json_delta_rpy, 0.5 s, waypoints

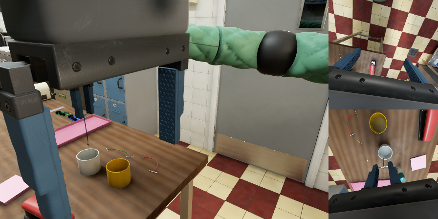R 978 -3 997, 0 0 -100, -13 99 0, 25. L 611 195 1109, 0 0 -100, 0 100 0, 110. Camera 495 298 1210, 56 -74 -37, -80 -60 -1

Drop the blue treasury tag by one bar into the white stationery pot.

{"right": {"position": {"x": -3.4, "y": 8.2, "z": 0.4}, "rotation": {"roll": 0.1, "pitch": 0.1, "yaw": 0.0}, "grip": 0.21}, "left": {"position": {"x": -0.2, "y": 0.1, "z": 0.2}, "rotation": {"roll": 0.1, "pitch": -0.1, "yaw": 0.0}}}
